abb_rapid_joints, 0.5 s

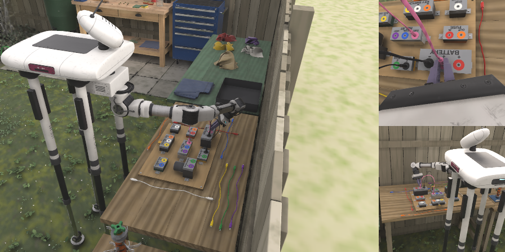R joints 0 89 -100 58 122 -110 46, 684 278 919, -62 -16 -77, -25 97 0, 10. Torso joints 673. Base. Camera 922 -1238 1984, -20 80 -57, 96 27 4
MoveAbsJ [0.2,89.4,-100.1,57.9,122.5,-110.2,45.7], vmax, fine, tool0;
g_MoveTo 10.2;
Set_torso [673.1];
Set_base [0.0,0.0,0.0];

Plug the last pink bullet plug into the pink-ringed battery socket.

MoveAbsJ [-1.2,87.9,-100.5,54.9,121.2,-110.2,43.8], vmax, fine, tool0;
g_MoveTo 0.5;
